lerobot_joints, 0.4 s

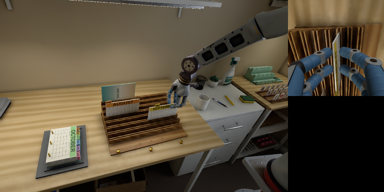R joints 50 25 111 -2 34 -149, 637 -422 939, 9 -14 -99, -18 97 -15, 11, tips 19 -14 147, 18 14 147, -18 14 146, -18 -14 147. Torso joints 387. Base. Camera 950 209 1458, -19 -79 -58, -98 16 10
{"j1.pos": 50.0, "j2.pos": 25.4, "j3.pos": 111.3, "j4.pos": -2.4, "j5.pos": 34.2, "j6.pos": -149.0, "grip.pos": 9, "thumb_x.pos": 18.6, "thumb_y.pos": -13.6, "thumb_z.pos": 146.5, "index_x.pos": 18.4, "index_y.pos": 13.6, "index_z.pos": 146.8, "middle_x.pos": -18.4, "middle_y.pos": 13.7, "middle_z.pos": 146.3, "ring_x.pos": -18.4, "ring_y.pos": -13.6, "ring_z.pos": 146.7, "t1.pos": 387.1, "forward.pos": 0.0, "left.pos": 0.0, "turn_left.pos": 0.0}

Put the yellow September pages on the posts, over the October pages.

{"j1.pos": 50.0, "j2.pos": 25.4, "j3.pos": 111.4, "j4.pos": -2.4, "j5.pos": 33.9, "j6.pos": -148.9, "grip.pos": 0, "thumb_x.pos": 18.6, "thumb_y.pos": -5.0, "thumb_z.pos": 146.5, "index_x.pos": 18.4, "index_y.pos": 4.2, "index_z.pos": 147.0, "middle_x.pos": -18.4, "middle_y.pos": 6.2, "middle_z.pos": 146.4, "ring_x.pos": -18.4, "ring_y.pos": -5.3, "ring_z.pos": 146.8, "t1.pos": 387.1, "forward.pos": 0.0, "left.pos": 0.0, "turn_left.pos": 0.0}
